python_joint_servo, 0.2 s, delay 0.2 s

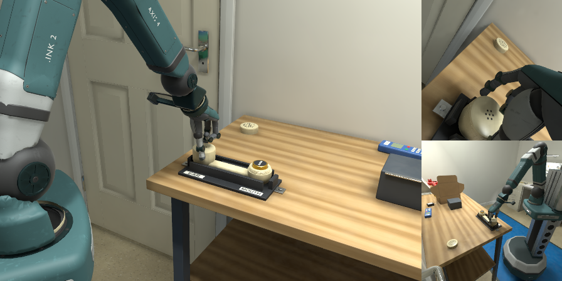R joints -30 17 126 1 0, 476 257 60, 0 0 -100, 87 50 -1, 36, tips -5 12 124, 35 80 125, 6 45 79. Torso joints 529. Base. Camera 106 -577 480, 39 83 -40, 91 -42 1
arm.servo_j([-0.523, 0.288, 2.204, 0.009, -0.002])
arm.gripper.move(0.036)
arm.move_thumb(-0.005, 0.012, 0.124)
arm.move_index(0.035, 0.080, 0.125)
arm.move_middle(0.006, 0.045, 0.079)
torso.move(0.529)
base.move(0.000, 0.000, 0.000)

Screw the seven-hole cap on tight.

arm.gripper.move(0.010)
arm.move_thumb(0.008, 0.032, 0.125)
arm.move_index(0.027, 0.060, 0.123)
arm.move_middle(0.007, 0.044, 0.080)
